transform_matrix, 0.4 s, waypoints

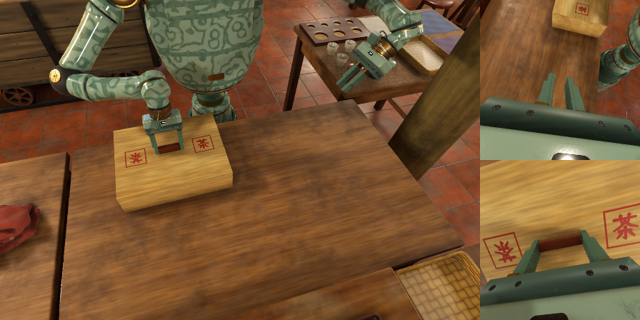R 363 -212 99, 27 0 -96, 1 -100 0, 70. L 414 333 280, 5 -67 -74, -100 -2 -6, 20. Base. Camera 983 -174 813, -57 19 -80, 28 96 3
right matrix: 0.964 0.005 0.267 0.363 0.006 -1.000 0.000 -0.212 0.267 0.002 -0.964 0.099; gripper: 0.070
left matrix: -0.022 -0.998 0.054 0.414 -0.741 -0.020 -0.671 0.333 0.671 -0.055 -0.739 0.280; gripper: 0.020
base: 0.000 0.000 0.000

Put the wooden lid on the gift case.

right matrix: 0.964 0.005 0.267 0.364 0.006 -1.000 -0.001 -0.213 0.267 0.002 -0.964 0.099; gripper: 0.060
left matrix: -0.021 -0.998 0.053 0.416 -0.742 -0.020 -0.671 0.332 0.671 -0.054 -0.740 0.279
